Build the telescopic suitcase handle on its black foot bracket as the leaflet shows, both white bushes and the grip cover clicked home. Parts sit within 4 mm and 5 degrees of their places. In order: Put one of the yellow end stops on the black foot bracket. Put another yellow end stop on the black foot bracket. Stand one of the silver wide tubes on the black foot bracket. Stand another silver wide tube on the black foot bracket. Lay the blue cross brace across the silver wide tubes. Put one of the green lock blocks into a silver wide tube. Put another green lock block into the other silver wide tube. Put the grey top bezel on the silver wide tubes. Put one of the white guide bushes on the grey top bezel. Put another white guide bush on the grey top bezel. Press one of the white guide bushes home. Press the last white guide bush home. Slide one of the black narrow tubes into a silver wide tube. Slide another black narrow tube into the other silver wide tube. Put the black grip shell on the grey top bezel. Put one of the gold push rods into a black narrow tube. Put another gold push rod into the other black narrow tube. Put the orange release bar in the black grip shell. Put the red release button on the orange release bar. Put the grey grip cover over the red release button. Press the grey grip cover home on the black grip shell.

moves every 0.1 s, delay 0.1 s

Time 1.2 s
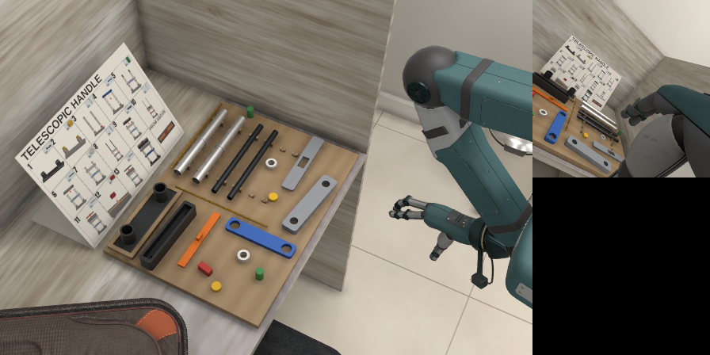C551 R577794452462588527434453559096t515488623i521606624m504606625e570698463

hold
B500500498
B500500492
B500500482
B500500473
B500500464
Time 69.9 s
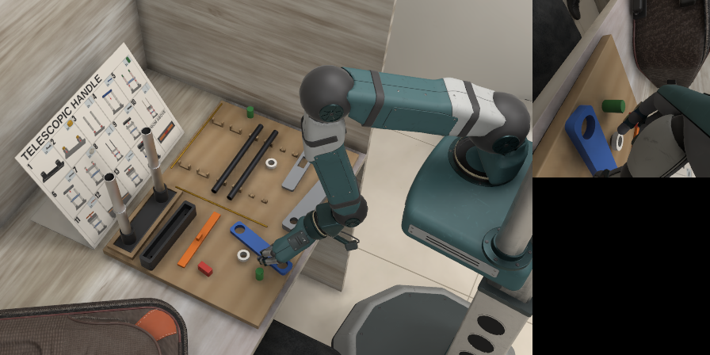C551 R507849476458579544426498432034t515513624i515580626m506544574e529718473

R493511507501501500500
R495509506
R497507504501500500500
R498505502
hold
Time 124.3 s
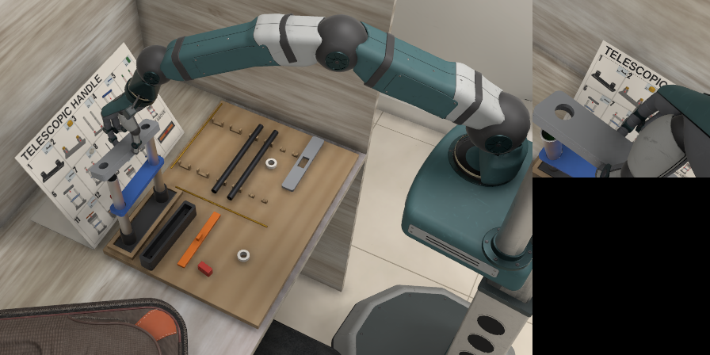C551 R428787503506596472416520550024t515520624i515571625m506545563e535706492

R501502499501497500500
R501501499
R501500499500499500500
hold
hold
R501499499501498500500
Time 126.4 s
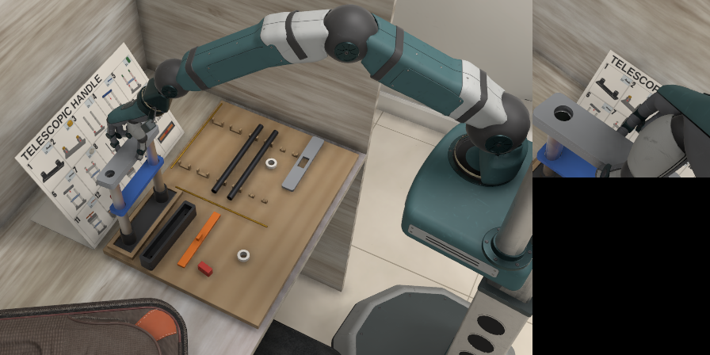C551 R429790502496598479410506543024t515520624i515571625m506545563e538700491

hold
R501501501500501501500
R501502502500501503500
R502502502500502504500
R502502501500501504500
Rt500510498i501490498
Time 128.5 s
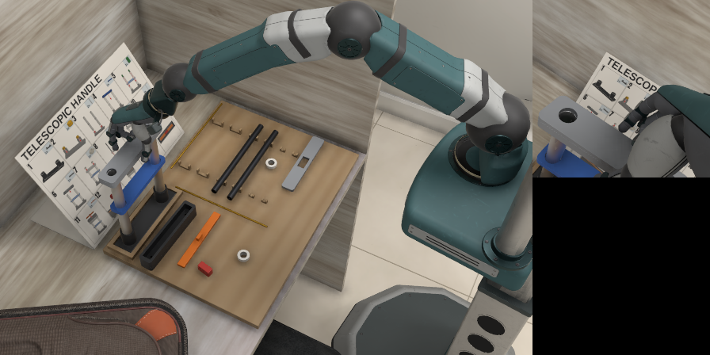C551 R430791503490597479411501545038t515510624i515583626m506543574e539698491

R500492500
R500486500
R500482500
R500484501
R500488501
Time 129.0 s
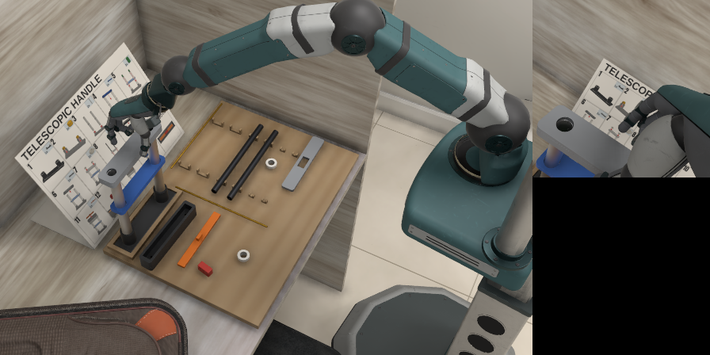C551 R430785503490597479411501545038t515510624i515583626m506543574e540696491

hold
R500498500
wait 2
R501500500t500499500i500501500
Rt500495501i501507501m500501512
Rt500487501i503515501m499510532
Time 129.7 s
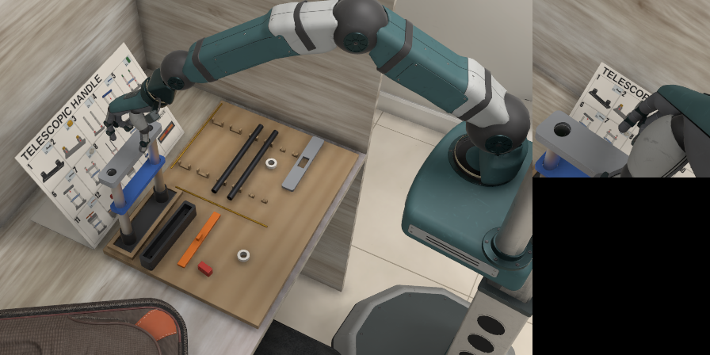C551 R430783503490597479411501545039t515510624i515584626m506543575e541695491

Rt500481499i505518499m498539547
Rt500483498i505514498m498560538
Rm499545520
Ri502504499m500527502
Rm500512499
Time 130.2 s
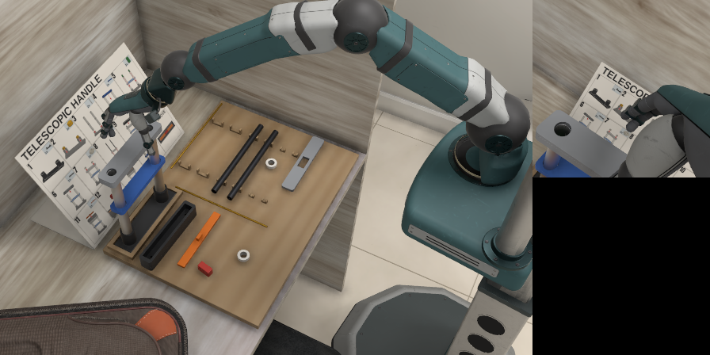C551 R430783503490597479411501545095t515490623i520604625m504594626e541694491

hold
hold
hold
R504498497501499500500t500516501i500489501m500488500
R510495494502497500500i500488501
R520491489504494500500t500514501i500487500m500488500
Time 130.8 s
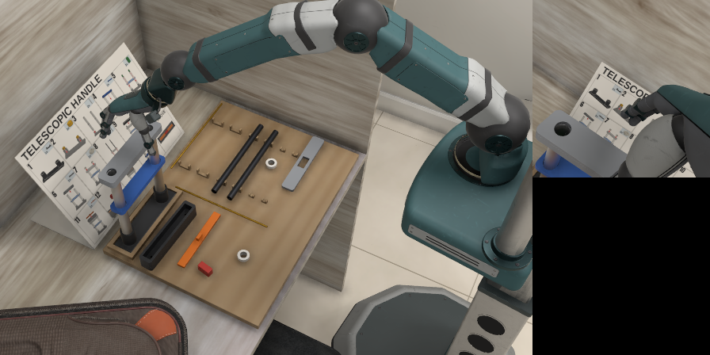C551 R430783502490597479410501545096t515491624i521603625m504604625e542694491

R529491485505492500500t500511500i500489500m500488500
R535497481506491499500t500513500i500488500m500488500
R538507480505490499500i500488500m500488500
R537521479504491499500t501500500i500499500m500499500
R535531480503493499500t501503500i500498500m500498500
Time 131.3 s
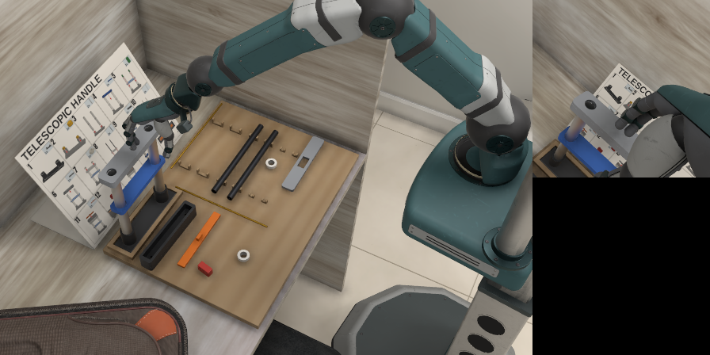C551 R445781495493599486405497532054t515514625i521582625m504583625e551683487

R533537481503494498500t500502500i500496500m500495500
R532540481502494498500i500496500m500497500
R532541481502494499500t500508499i500493499m500496499
R532542483503494499500t500501500i500499500m500499500
R531542485503494499500t500506499i500496499m500497499
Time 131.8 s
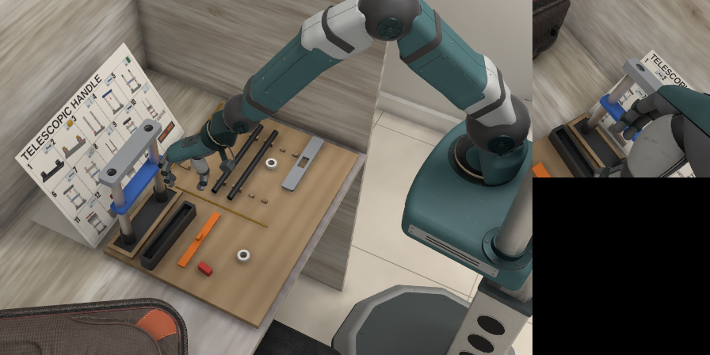C551 R461797486495599490402498521048t515516625i521578626m504579625e551682484

R530544487503494499500t500497500i500501500m500499500
R529545489503494499500i500501500m500499500
R528546490502495498500
R528547491502495498500
R527546492503495499500
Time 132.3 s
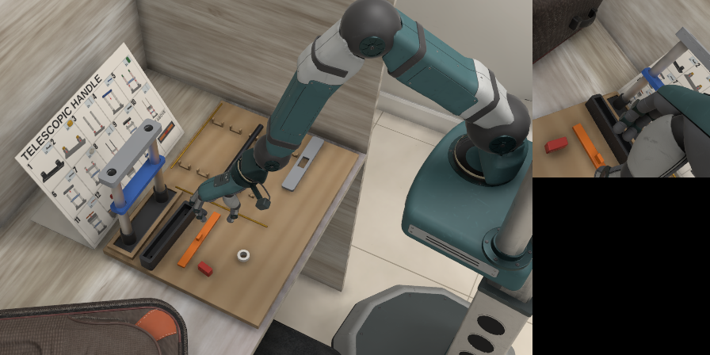C551 R477822479498600495400498510045t515517624i521576625m504577625e544690482

R525542493503495499500
R522536493502496499500
R516526495501497500500
R510516496501498500500
R505507498
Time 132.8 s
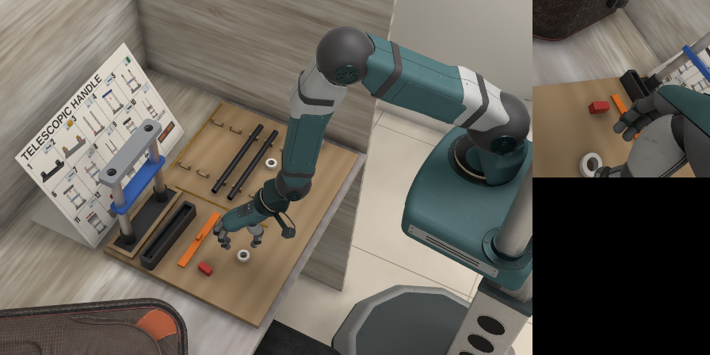C551 R489842476500600499400500502045t515517624i521577625m504577625e535703480

hold
hold
hold
R500505501
R499509501
R499514501
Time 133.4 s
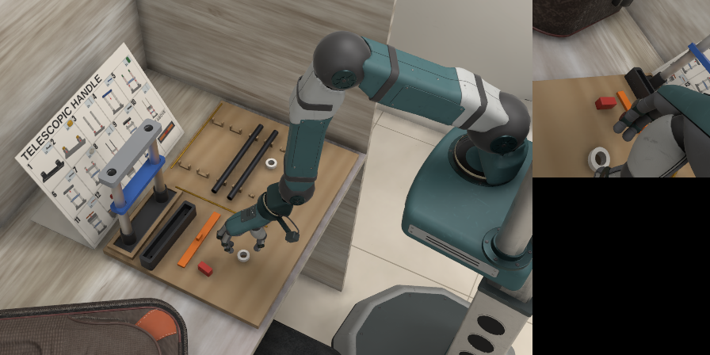C551 R490844476500600499400500501045t515517624i521577625m504577625e534705479

R499515501
R500515501
R500512500
R500509500
R500506500
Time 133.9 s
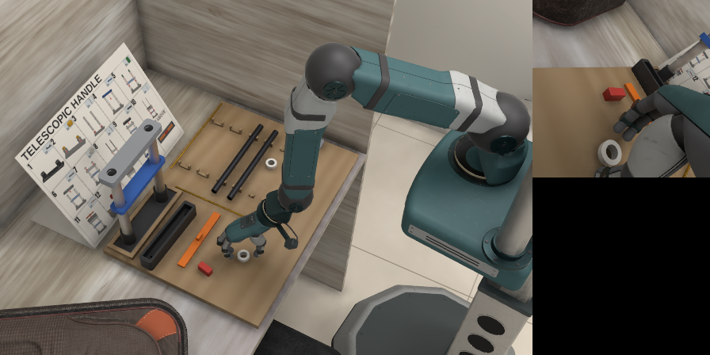C551 R490851476500600499400500501045t515517624i521577625m504577625e531711480

hold
hold
Rt500505500i500496500m500496500
hold
Ri500495500m500495500
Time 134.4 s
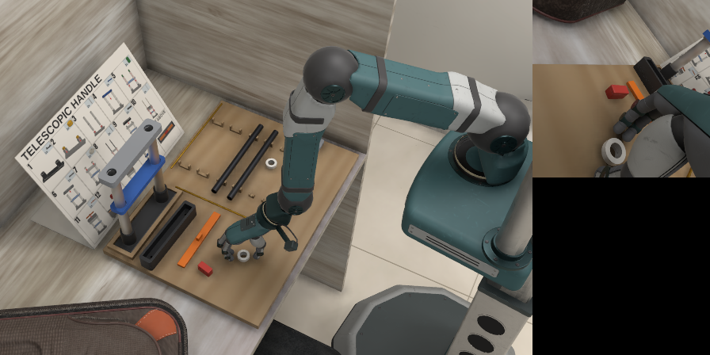C551 R490853476500600500400500501042t515519624i521575625m504575625e531713480

Rt500504500i500496500m500496500
Rt500503500i500496500m500496500
Rt500503500i500496500m500496500
Rt500504500i500496500m500496500
Ri500496500m500496500
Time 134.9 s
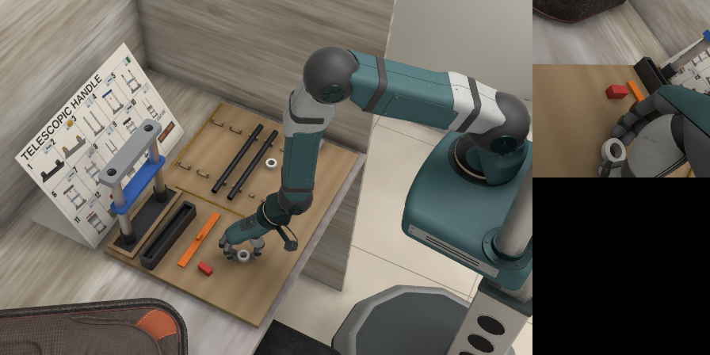C551 R490853476500600500400500501030t516524624i521568625m504569625e531713480

Rt500504500i500496500m500496500
Rt500504500i500496500m500496500
Rt500501500i500496500m500496500
Rt500502500i500499500m499500500
Rt500507498i500497499m500499499
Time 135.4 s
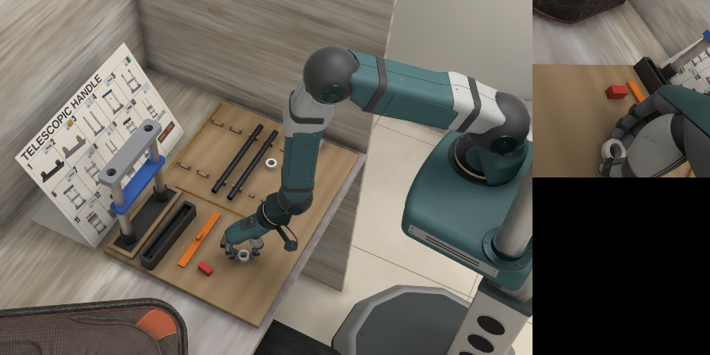C551 R490853476500600500400500501023t516526625i521564626m504564625e531713480

Rt501513497i499494498m500498499
Rt501513496i499493497m500497498
Rt501513497i499492498m500495499
hold
Rm501495499
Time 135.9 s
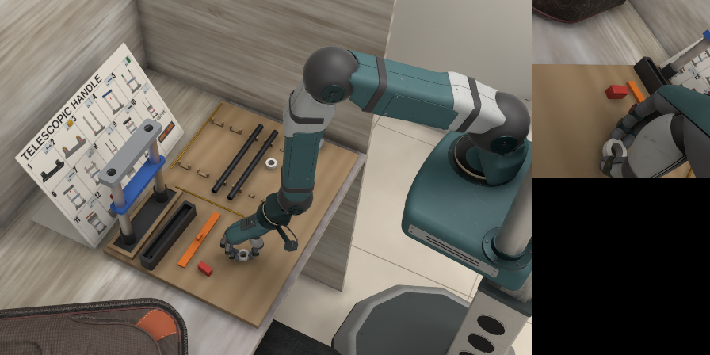C551 R490853476500600500400500501020t516529624i521564625m504565625e531713480

hold
hold
R500497500
R499493500
R496485501
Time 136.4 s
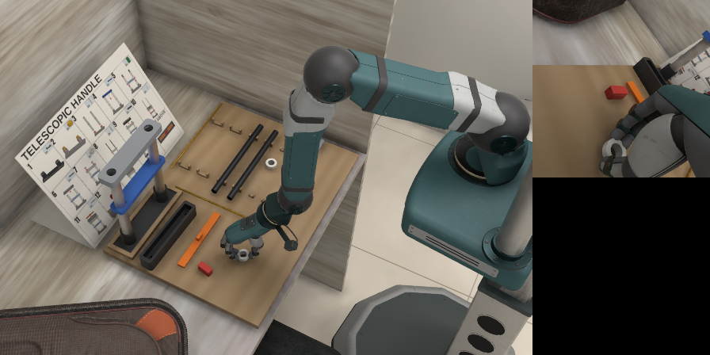C551 R490852476500600500400500501020t515529624i521564625m504564625e531713480

R492478502
R485469503500501500500
R478463505500501501500
R472458506500501501500
R469457507500501501500
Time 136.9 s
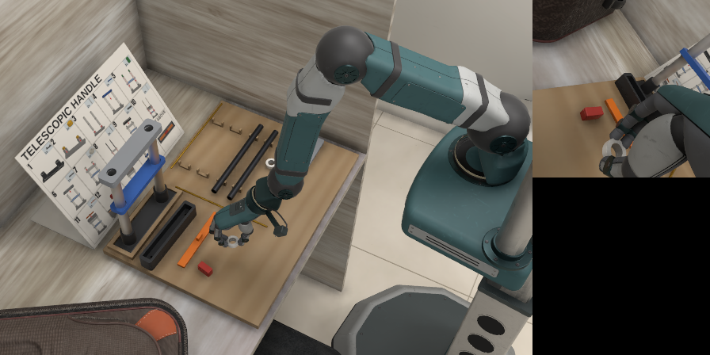C551 R483838478499600500400499502020t515529624i521564625m504564625e536702480

R467457508500502501500
R467457508
R467457508500502499500
R467457507499502499500
R466457507499502498500
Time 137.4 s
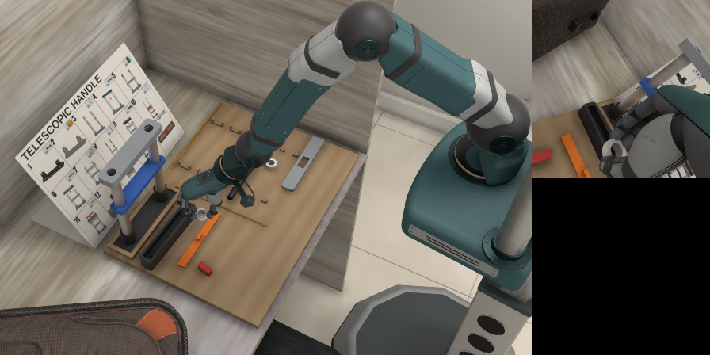C551 R466816481499600499400499505020t515529624i521564625m504564625e543691482

R466457507499502498500
R466458507499503498500
R466457508499503498500
R466457508499502497500
R466459507499502497500
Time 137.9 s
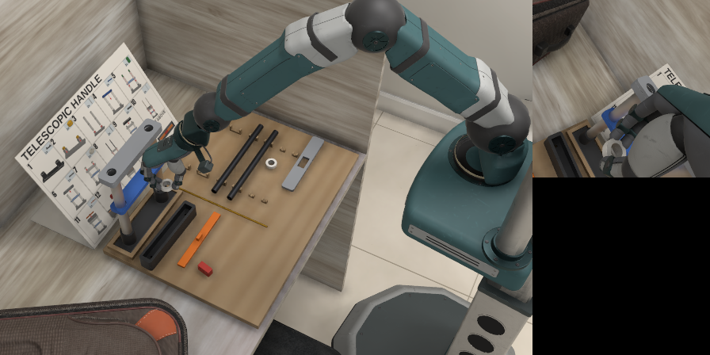C551 R449794485503600497400503509020t515529624i521564625m504564625e546687483

R464465508
R463474509500501498500
R464488509501499498500
R468499508502498499500
R476504507502498500500
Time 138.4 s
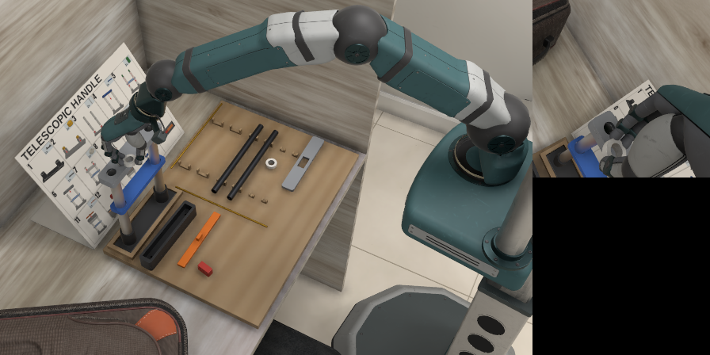C551 R431781489508600497401508510020t515529624i521564625m504564625e540695485

R485505505
R493503503
hold
hold
hold
R496502496500499498500
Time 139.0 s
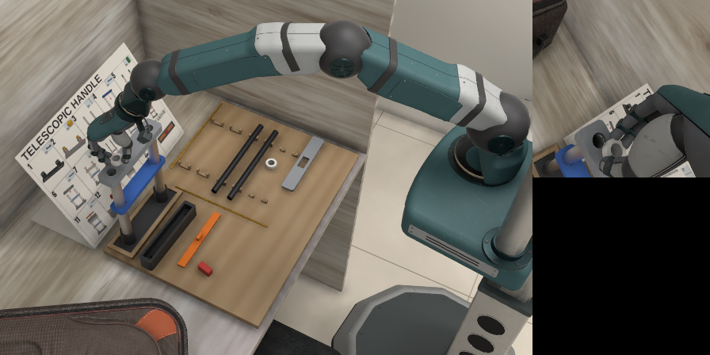C551 R425782491508600499401508509020t515529624i521564625m504564625e535704486

R493505492500498495500
R491508490500497493500
R491507491500497494500
R494505495500499496500
R497504498500500499500t500511497m500494498
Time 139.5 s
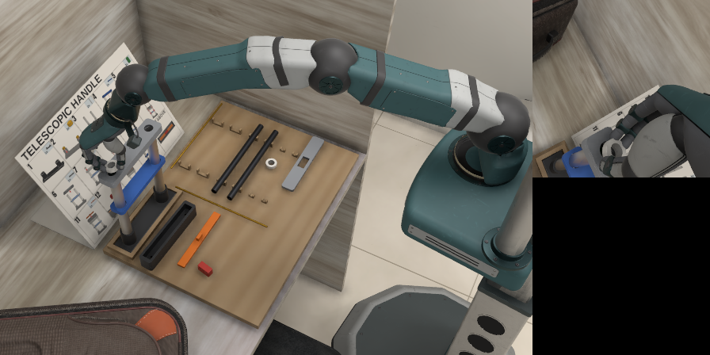C551 R422785488516599500401516506020t515529624i521564625m504564625e530714484

R499503500500500502500
R500502500500500504500
R502501500500500508500
R503502500500500511500
R504502500500500511500
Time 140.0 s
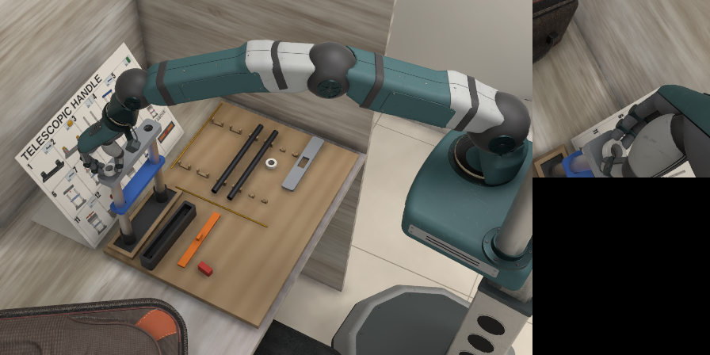C551 R421786487511599500401511506020t515528624i521563625m504564625e531713484

R504501500500500508500
R502501500500500505500
hold
R500500501500500500500
hold
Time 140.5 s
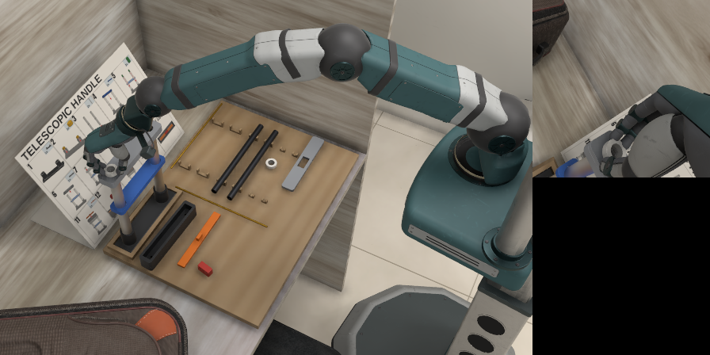C551 R422787487498600500400498506020t515528624i521563625m504564625e535704484

hold
Rt501509498i500495498m500496498
Rt500503499i500498499m500499499
Rt500499500i500501500m500501500
Rt500497500i500503500m500503500
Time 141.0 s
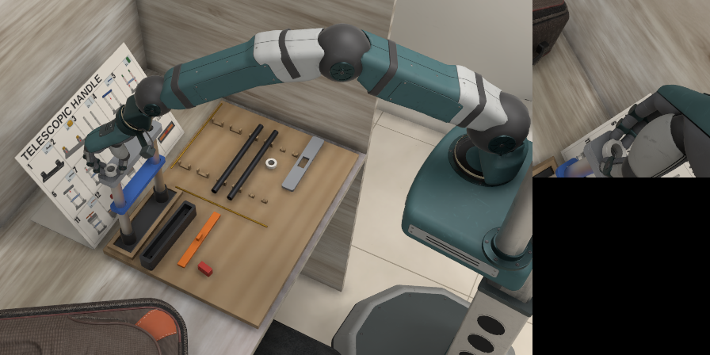C551 R422787487499600500400499506021t515528624i521563625m504564625e535704484

Rt500495500i500505500m500505500
Rt500490500i500512500m500511500
Rt500493500i500509500m500508500
R501500500t500496500
hold
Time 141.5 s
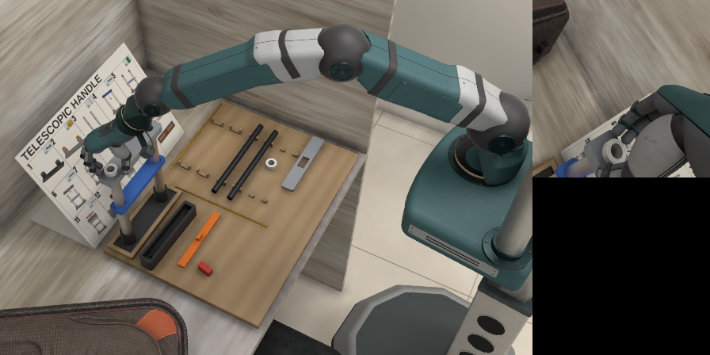C551 R422787487499600500400499506040t515519624i521574625m504574625e535704484

hold
hold
R500497500
R500493500
R500487500
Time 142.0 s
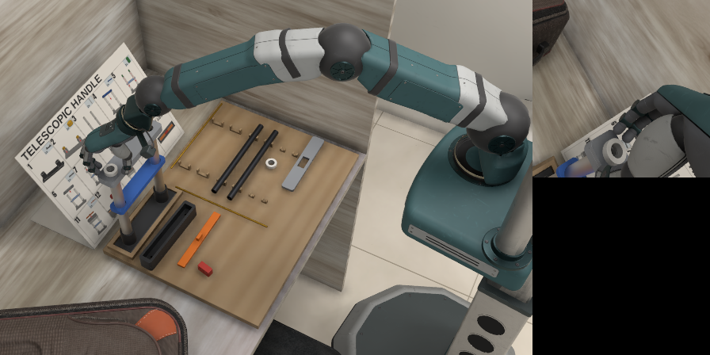C551 R422786487499600500400499506042t515518624i521575625m504575625e535704484

R500484500
R500485500
R500490500
hold
hold
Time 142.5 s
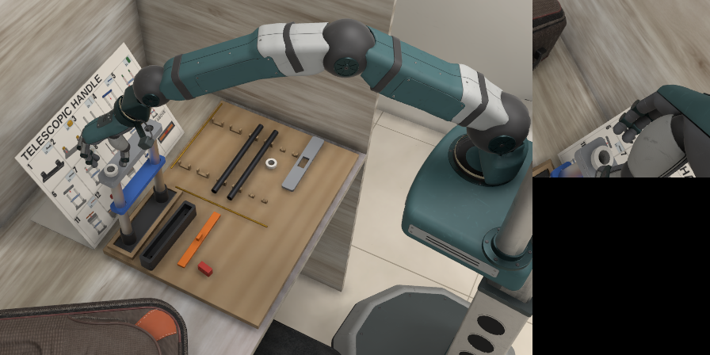C551 R422780487499600500400499506042t515518624i521575625m504575625e536701484

hold
Ri500501501m500499500
Rt500493501i499509502m500491497
Rt500482501i497520501m501477480
Rt500474499i495526498m502471460
Rt501476498i496521497m502479455
Ri497512497m501492470
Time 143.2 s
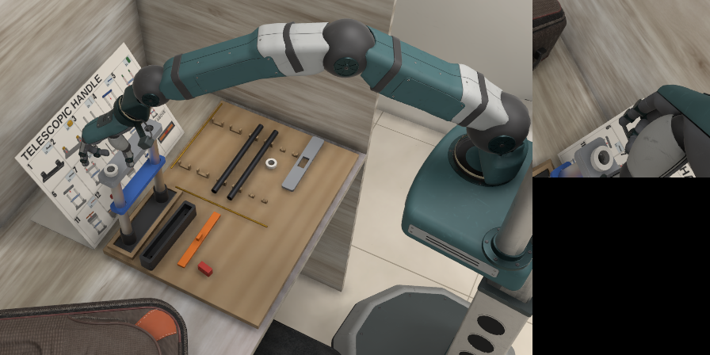C551 R422780487499600500400499506059t515499625i517598626m505547596e536701484

Rm501498490
Rm500500496
hold
hold
R505499503499501500500t500511501i500487501
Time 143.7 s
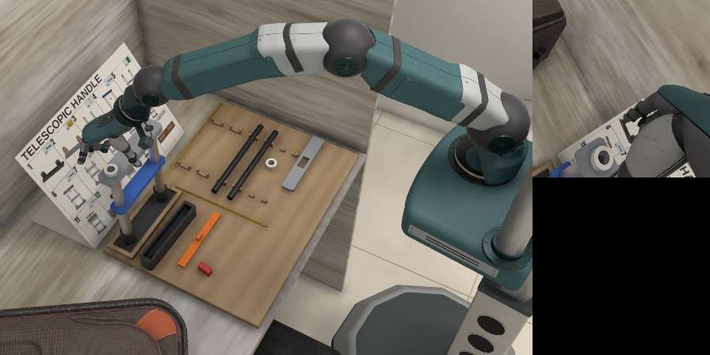C551 R422780487499600500400499506071t515488623i515603625m506544575e536701484

R513500505498503501500
R525500510497506503500t500515501i500488500
R537501514495509504500t500512500i500491499
R547502519494511504500t500513500i500489500
R552505522493513504500t500513500i500488500
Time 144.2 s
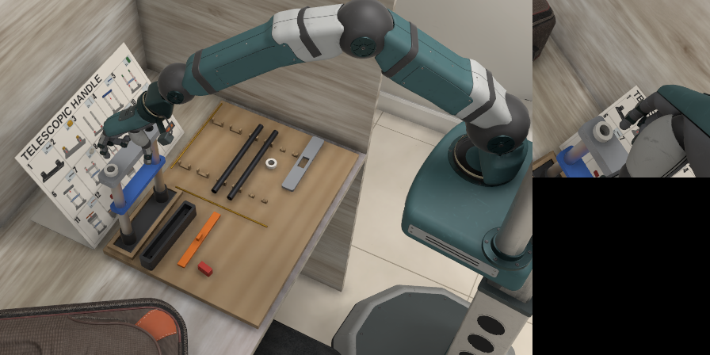C551 R431780490495600496401496514048t516503625i515588625m506544574e543692485

R551511523493513503500t500512500i500493500
R548518524493513502500t500504500i500495500
R544527525494513500500t500502500i500496500
R541533526494513499500t500502500
R539536526494513498500t500499500i500499500
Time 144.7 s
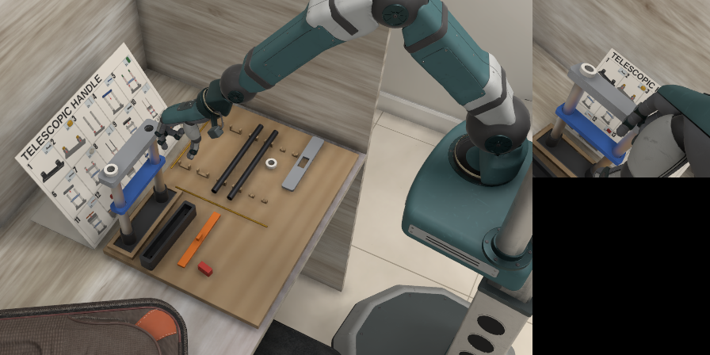C551 R456787501487598487407493537029t516516625i515576625m506544574e555679489

R539536527494513499500t500504499i500495499m500500499
R538537529495513499500t499500500i499500500m501500500
R537537530495513500500t500505499i500495499m500500499
R536536531496513501500t500501500i500502500m500500501
R535536532497513502500
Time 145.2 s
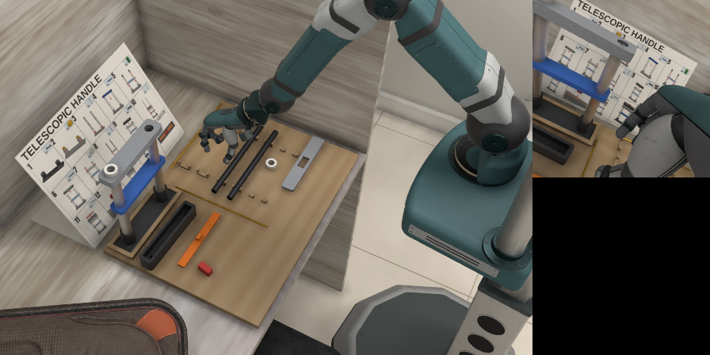C551 R477808515483597480420499560023t515519624i515572625m506544574e554682497

R535537533497514502500
R535537534497514503500
R534537534498514503500
R534537534498514503500
R535537534498514503500
